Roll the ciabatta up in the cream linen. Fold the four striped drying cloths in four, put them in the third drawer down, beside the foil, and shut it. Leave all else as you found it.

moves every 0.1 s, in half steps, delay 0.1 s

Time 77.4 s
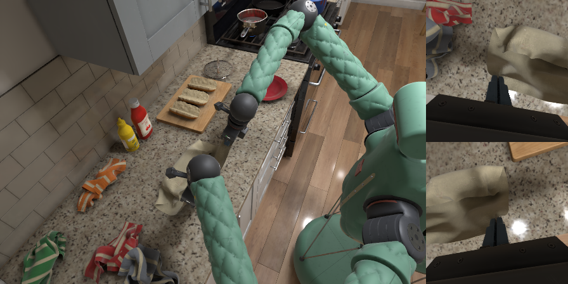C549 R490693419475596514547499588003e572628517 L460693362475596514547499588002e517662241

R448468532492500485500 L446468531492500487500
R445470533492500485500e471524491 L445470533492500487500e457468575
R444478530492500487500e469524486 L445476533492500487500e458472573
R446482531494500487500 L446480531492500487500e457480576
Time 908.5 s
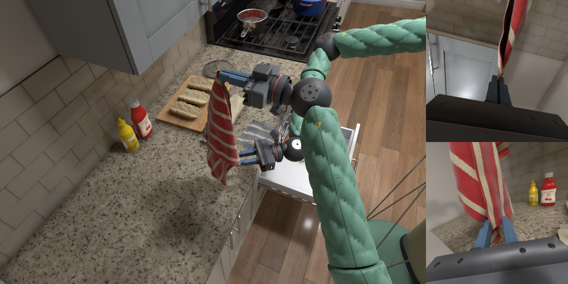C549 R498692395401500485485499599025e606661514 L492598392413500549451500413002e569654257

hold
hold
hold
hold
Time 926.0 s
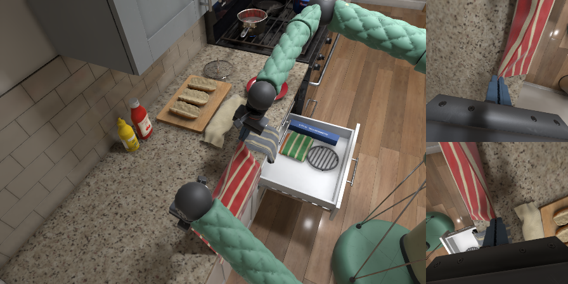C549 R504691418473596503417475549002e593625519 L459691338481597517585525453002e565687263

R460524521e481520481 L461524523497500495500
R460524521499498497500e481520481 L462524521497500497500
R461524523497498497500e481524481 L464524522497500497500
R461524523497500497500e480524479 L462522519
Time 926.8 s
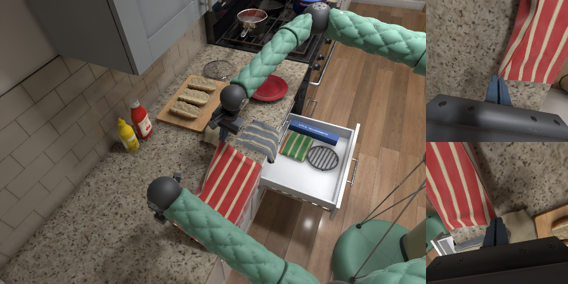C549 R485703429478598500415481549002e589631515 L442704348486598513586519452002e557681282

R462522519 L469522517498500499500
R465520518 L472522516498500499500
R475516513500500500500 L480516510
R485508508 L487508506
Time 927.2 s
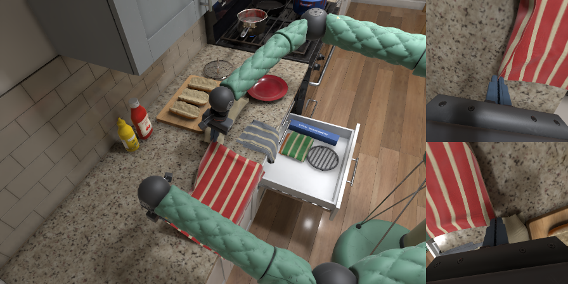C549 R477709434480598499415483549002e586635513 L434709352488598513586517452002e555678291

R492500504
Re485504481
hold
R503496497 L503498499
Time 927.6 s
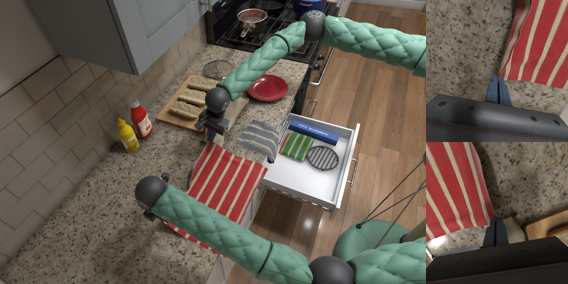C549 R475710435480598499415482549002e586634512 L433710353487598513586518452002e555677292

hold
hold
hold
hold
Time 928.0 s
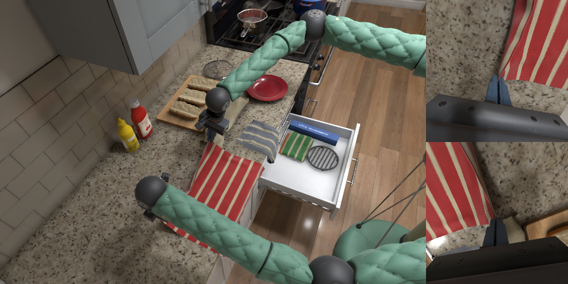C549 R475710435480598499415483550002e586634512 L433710353487598513586518452002e555677292

hold
hold
R501496496
R501494496
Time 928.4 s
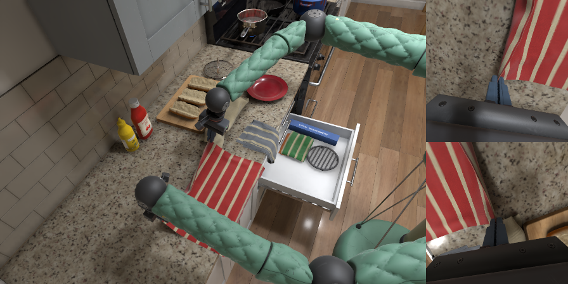C549 R475710435480598499415483550002e586634512 L433710353487598513586518452002e555677292

hold
R503496497
hold
hold
hold
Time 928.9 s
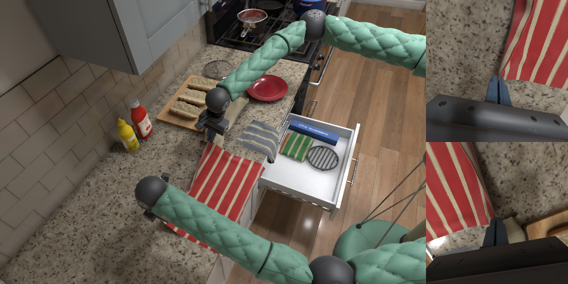C549 R475710434480598499415483550002e586634512 L433710353487598513586518452002e555677292

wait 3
R498492499 L501492498501500498500
R496488501 L498488499
R495486503 L497486501
R496488501 L498486499
R498490499
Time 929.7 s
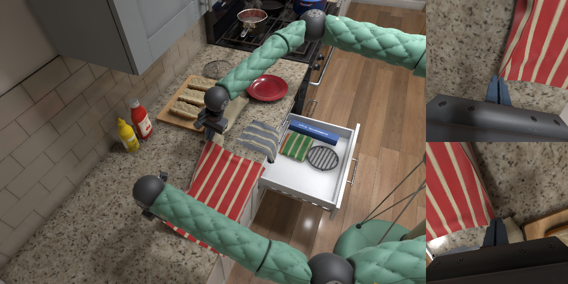C549 R474708435480598499415483550002e586634512 L432709353488598513586517452002e554675294

hold
hold
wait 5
R503496497
R510496495 L510496495
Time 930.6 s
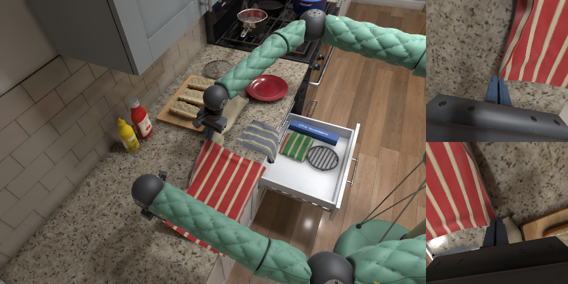C549 R473707435480598499415483550002e586634512 L432708353488598513586517452002e554675294

R520498492 L520496492499500502500
R531498487501500503500 L530498486501500503500
R540498481503500503500 L537500482503500503500
R543498478503500503500 L542500480504500506500
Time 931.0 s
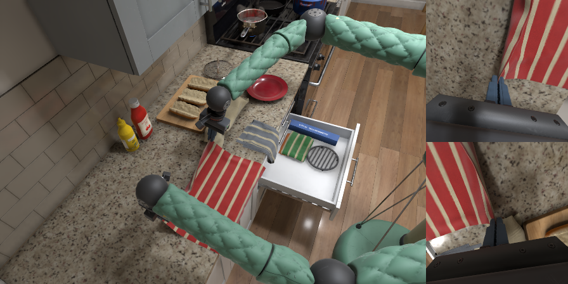C549 R478708433478598500415481549002e588634514 L436708351486598513586519452002e557681286

R543498476504500506500 L543498478504500508500
R545500477505500510500e500498500 L543500476506500508500
R545500477507502511500 L543500476507500511500
R541498475507502511500 L543500476509500511500
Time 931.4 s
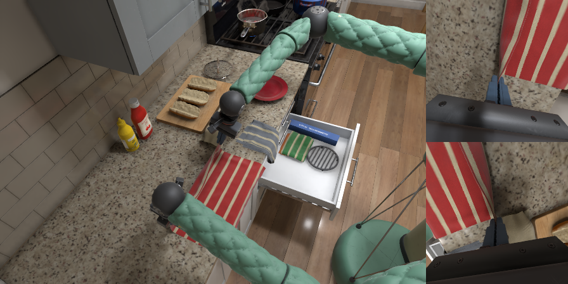C549 R487708428472596504417474549002e590632517 L445709347480596517584526453002e563690273

R541498475506502513500 L543500476509500511500
R541500475506500513500 L541500475508500513500
R543500478508500513500 L541500477508500513500
R543502478510502516500 L543504478508500515500
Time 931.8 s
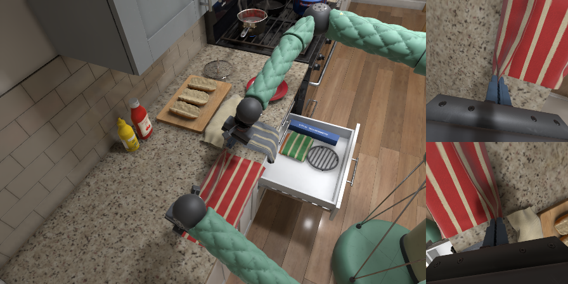C549 R496709423464593509420464548002e591631518 L454709342470593522581537455002e572699260

R542504480509502518500e492500491 L542506482509500518500
R543508482509502518500 L543508484511500518500
R543510482511502518500 L543510482511500518500
R543512482511502518500 L542510482511500518500
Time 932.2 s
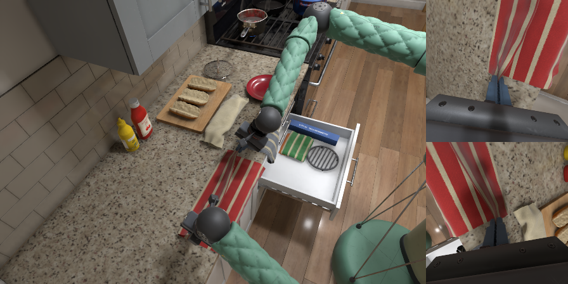C549 R505710419452586516427450546002e591631518 L463711338458586529576551459002e583708249

R539512483511502518500 L537512482511502518500
R537516482510504520500 L535516482510500520500
R535520482510504520500 L537520482510500520500
R535522482511502518500 L535522484511500518500
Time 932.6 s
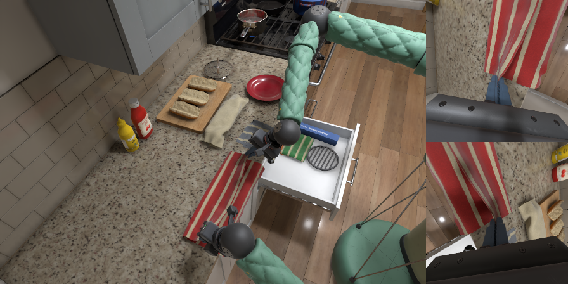C549 R514714415441577524436437543002e588635515 L471715334447577535568564463002e596716239

R535526484511502518500e474522469 L533524483511500518500
R530526486511502518500 L532524485511500518500
R528524486510502516500 L528524486509500518500
R522520490506502513500 L521520492506502513500
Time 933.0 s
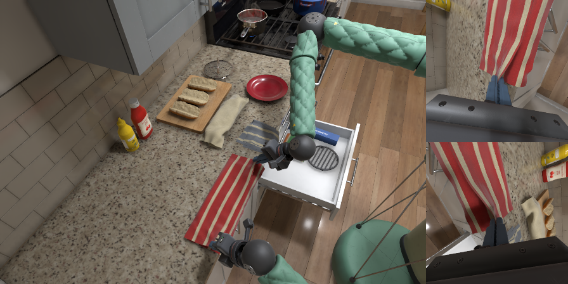C549 R520720411431566530445426538002e583639509 L478720330437566541558575468002e609723232

R514514494503502509500 L514514494504500508500
R507506498
L504498501501500503500
R503498503
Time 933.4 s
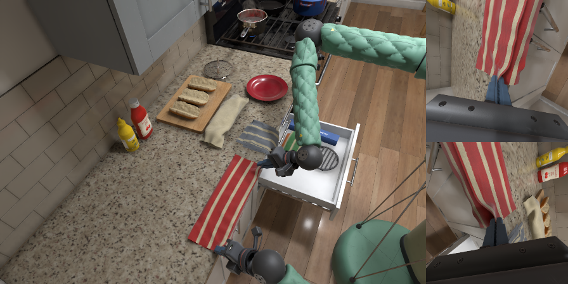C549 R523723410428562533450422537002e582641507 L480723328434562543554579470002e613725231

hold
hold
hold
hold
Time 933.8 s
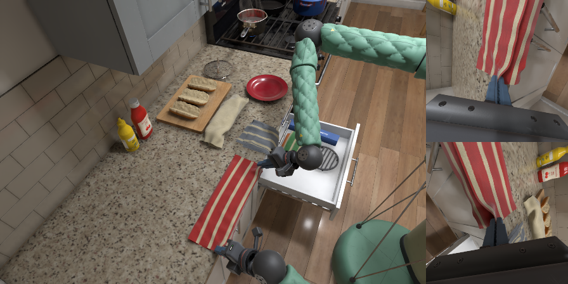C549 R523723410428562533450422537002e582641507 L480723328434561543554579471002e613725231

hold
R503498505502500501500 L501498503
R502498507 L499498502
hold
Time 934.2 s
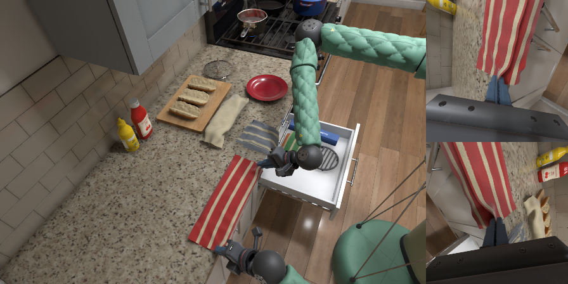C549 R523723410428562533450422537002e582641507 L480724328434561543554579471002e613725231

R501498503
hold
hold
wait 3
R497490501498500499500 L499490502499500497500
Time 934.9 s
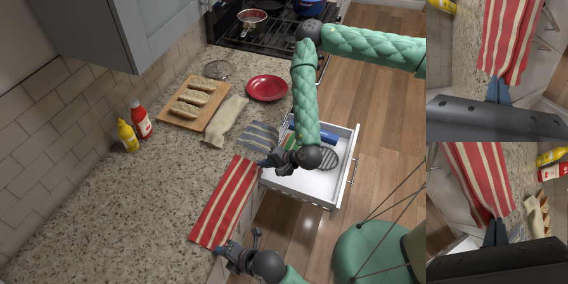C549 R523723411428561533450422537002e582641507 L480724328434561543554579471002e613725231

R494484500496500494500 L493482502496500494500
R487474502494498492500 L484472503494500492500
R480468504493498489500e505478510 L479466506493500489500
R475464507492498487500e508474509 L476462509492500487500e465482518
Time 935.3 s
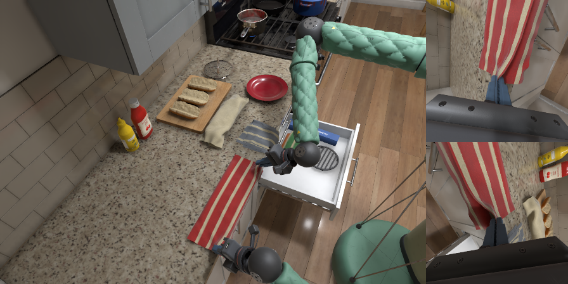C549 R520720411431566531446425539002e584638510 L477720329437566541558575468002e606720233

R474464509492498487500 L475464511490500486500e438472535
R474466510492498487500 L472466514490500484500
R472468514490498486500 L472466516490500484500
R472472516490498484500 L471470518490500484500
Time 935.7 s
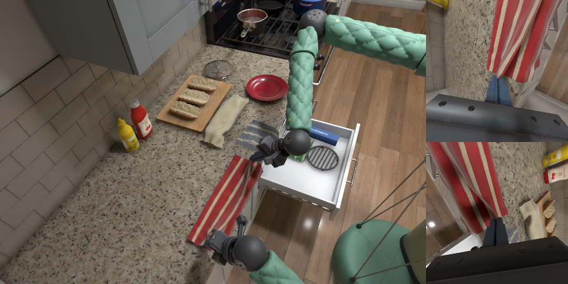C549 R514712412438574525438434542002e587633513 L471713331445575536566566463002e594714239

R471474518490498484500 L471472520490500484500
R469472519490498484500 L469472519490500484500
R468476521490498484500e505486504 L468476521490500484500
R466480521492498485500e499490497 L469478519492500485500
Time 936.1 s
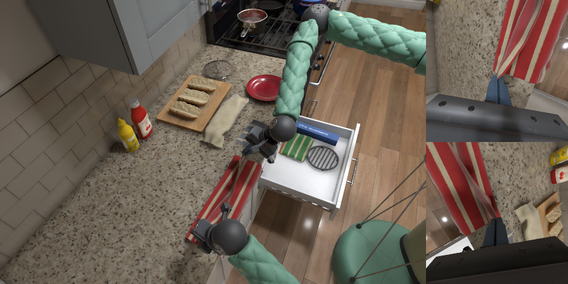C549 R507707416447583519430445546002e590629517 L464708335454584531573555459002e582706248

R466482521492498485500 L469480519492500485500
R467484519492498485500 L467482519492500485500
R466488521492498485500 L466488521490498484500
R464486520492500487500 L464486522492498487500
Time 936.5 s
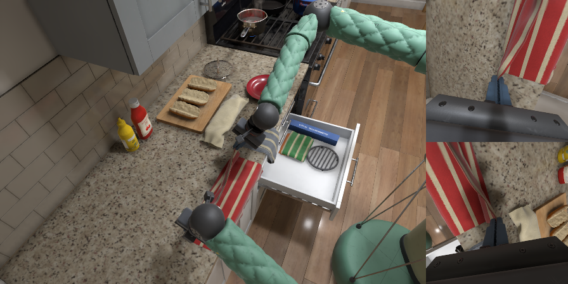C549 R498704421457590513423457548002e591629517 L456705340465590526579543456002e572697259

R466488521492500487500 L464488520492500487500
R464490520492498487500 L465490518492500487500
R464492520492498487500 L464490520492500487500
R464494520494498487500e480510477 L466494521494500487500
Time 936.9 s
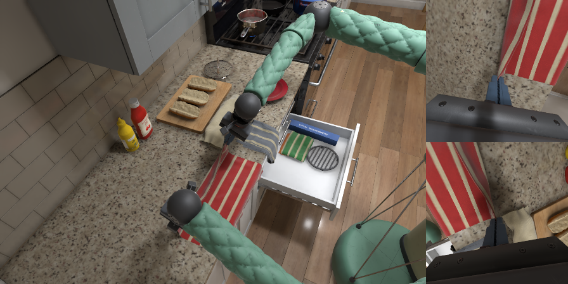C549 R490703426467594506419468549002e590630517 L447703345475595520583532454002e563688271

R464496520494498487500e479506474 L467494519493500489500
R463496518495498490500e477516474 L463496516494500492500
R460496514496500492500e476518471 L462496515496500492500
R462500513496500494500e469520465 L465500512496500492500
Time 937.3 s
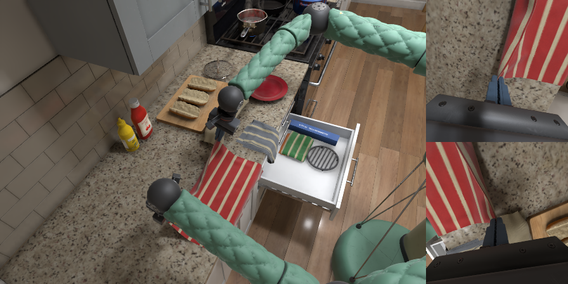C549 R481703431475597502416478549002e588630514 L439703349483597515585522452002e557679284

R465502510497500495500e473518466 L467502511496500494500
R472500508497500495500 L473498506497500497500
R482498505 L484500503497500497500
R492494499 L494494500
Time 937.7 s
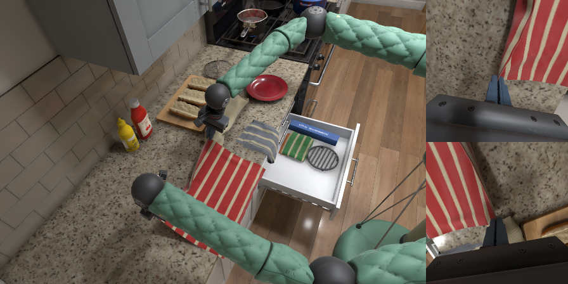C549 R474704433480598499415483550002e585632511 L431704351487598513586517452002e553672293

hold
hold
L503496497
hold
